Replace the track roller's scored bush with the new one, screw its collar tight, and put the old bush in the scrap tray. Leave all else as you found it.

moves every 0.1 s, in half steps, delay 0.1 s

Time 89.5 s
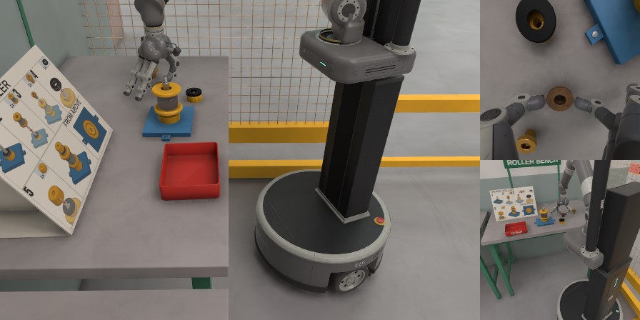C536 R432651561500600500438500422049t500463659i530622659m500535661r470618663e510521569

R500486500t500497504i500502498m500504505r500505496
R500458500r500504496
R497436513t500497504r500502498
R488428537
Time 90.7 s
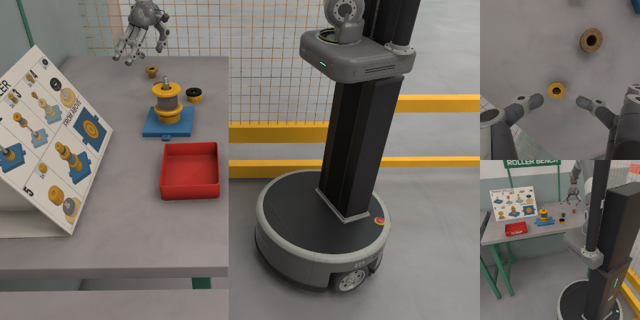C536 R420634592500600499438500422056t500459664i530622659m500539666r470625657e509523582

hold
hold
hold
hold
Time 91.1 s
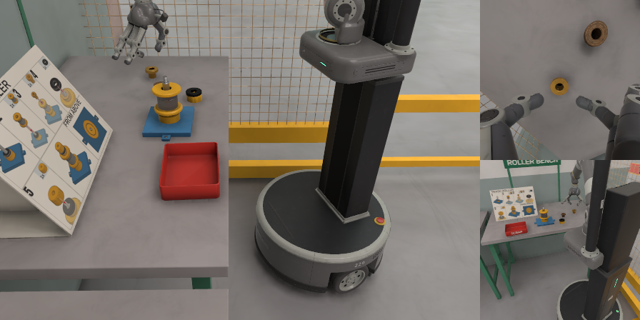C536 R419635594500600500438500422056t500459664i530622659m500539666r470625657e508524583

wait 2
R497520503t500502498i500502498m500498500
R496540505t500504499i500501499m500494499r500498502
R497552503t500501498i500503497m500498497r500499500
R499552502t500502500i500503497m500497499r500499501
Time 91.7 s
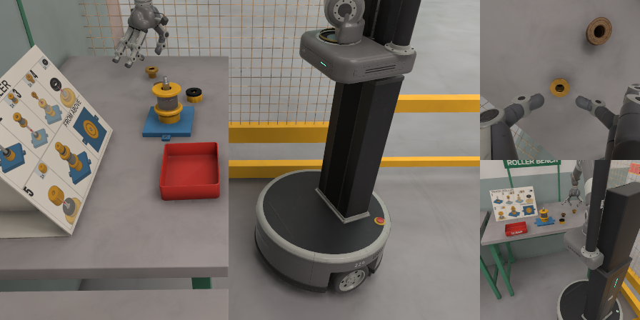C536 R419639595500600500438500422053t500461663i530621660m500537666r470625657e507526583

R500550500t500505499i500499500m500492498r500495504
R500544500t500500499i500504497m500501499r500501499
R500534500t500500501i500504496m500499498r500501500
R500522500t500497499i500503497m500505499r500504497
